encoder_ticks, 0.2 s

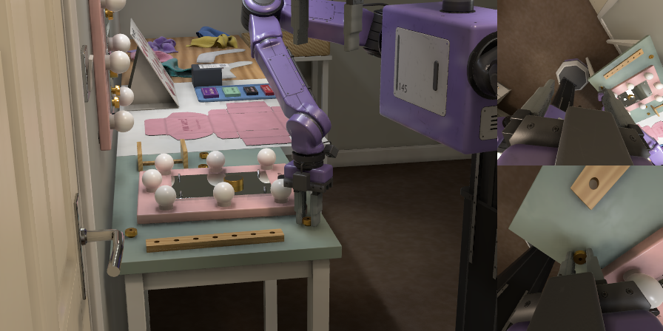R joints 107 30 44 129 -86 -61 71, 321 -113 16, 0 0 -100, 67 -74 0, 25. L joints 154 40 59 98 94 123 -146, 420 180 454, 0 0 -100, 46 -89 0, 94. Torso joints 765. Base. Camera 968 1364 662, -31 -90 -31, -94 33 -2
3267,2387,2544,3516,1064,1359,2861,25,3800,2503,2715,3168,3121,3446,384,94,765,0,0,2048

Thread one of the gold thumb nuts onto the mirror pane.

3267,2387,2544,3515,1067,1360,2859,0,3800,2503,2715,3168,3121,3446,384,94,765,0,0,2048
